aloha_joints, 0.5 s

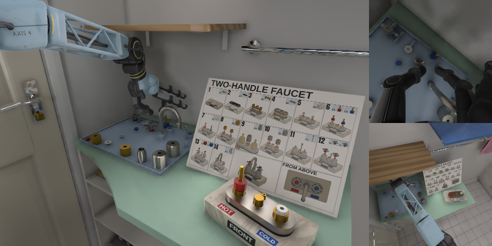R joints -17 25 1 79 -6 48 72, 864 233 930, 47 8 -88, 56 -80 23, 21, tips 0 -23 176, 30 124 157, 0 21 178, -30 124 157. Torso joints 172. Camera 249 -393 1250, 72 56 -40, 61 -79 -1
[-0.293, 0.435, 0.015, 1.386, -0.097, 0.832, 1.259, 0.14, 0.000, -0.023, 0.176, 0.030, 0.124, 0.157, 0.000, 0.021, 0.178, -0.030, 0.124, 0.157, 0.172]

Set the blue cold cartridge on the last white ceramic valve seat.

[-0.252, 0.578, 0.018, 1.174, 0.002, 0.950, 1.324, 0.14, 0.000, -0.023, 0.176, 0.030, 0.124, 0.158, 0.000, 0.021, 0.178, -0.030, 0.124, 0.158, 0.172]
